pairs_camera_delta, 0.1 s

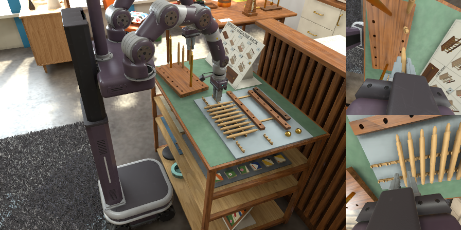R 235 -93 1462, 3 78 63, 34 58 -74, 22. L 105 -408 1653, 1 78 62, 89 -29 36, 14. Base. Camera 908, -1 -79 -62

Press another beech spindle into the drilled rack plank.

R: position x=-1 y=+5 z=+3 rotation rx=-0.8 ry=-0.7 rz=+1.1 | L: position x=+0 y=+0 z=+0 grip=-14 | base forward=+0 left=+0 turn_left=+0.0
